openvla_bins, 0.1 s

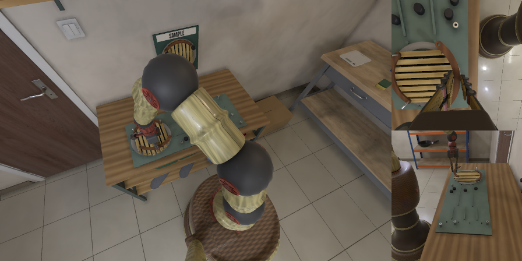R -227 89 928, -1 50 87, 39 80 -46, 19. Camera 938, 0 -51 -86

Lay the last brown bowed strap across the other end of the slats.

126 130 128 128 128 128 18
